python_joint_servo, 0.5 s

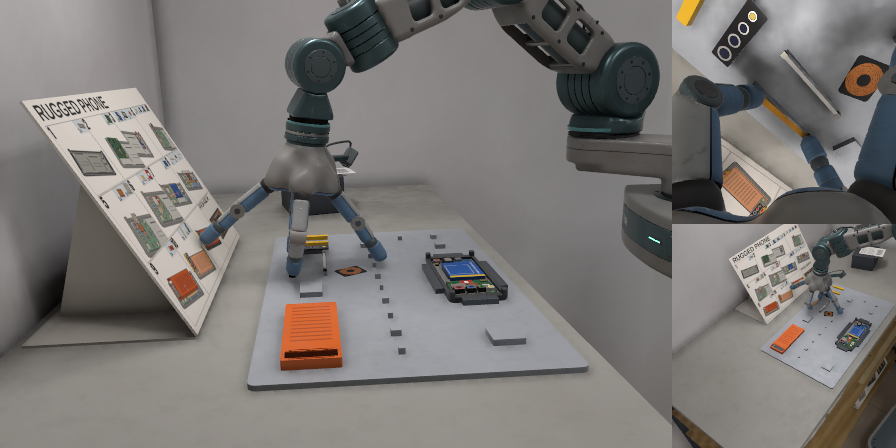R joints 41 -67 46 75 8 51 -79, 662 83 31, 16 -2 -99, -14 99 -4, 60, tips 0 -39 157, 121 0 141, 0 40 157, -122 0 140. Torso joints 536. Camera 524 933 286, 9 -97 -24, -100 -8 -4
arm.servo_j([0.724, -1.171, 0.801, 1.307, 0.136, 0.888, -1.381])
arm.gripper.move(0.060)
arm.move_thumb(0.000, -0.039, 0.157)
arm.move_index(0.121, 0.000, 0.141)
arm.move_middle(0.000, 0.040, 0.157)
arm.move_ring(-0.122, 0.000, 0.140)
torso.move(0.536)

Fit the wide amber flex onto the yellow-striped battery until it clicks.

arm.servo_j([0.728, -1.185, 0.751, 1.326, 0.143, 0.918, -1.381])
arm.gripper.move(0.045)
arm.move_thumb(0.000, -0.038, 0.156)
arm.move_index(0.112, 0.000, 0.148)
arm.move_middle(0.000, 0.037, 0.156)
arm.move_ring(-0.112, 0.000, 0.148)
